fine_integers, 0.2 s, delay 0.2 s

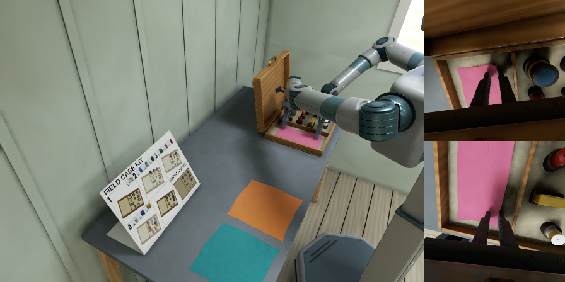R 504 -158 31, -6 14 -99, 40 -90 -16, 20. L 680 -81 32, -6 15 -99, 40 -90 -16, 20. Base. Camera -271 1130 1045, 64 -47 -61, -59 -81 0
50379,-15825,3111,-29243,-6179,486,2008,67981,-8071,3164,-29186,-6144,418,1999,0,0,0

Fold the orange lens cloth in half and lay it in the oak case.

50470,-16026,3809,-29233,-6179,497,2008,68052,-8275,3867,-29180,-6139,429,1999,-15,10,2
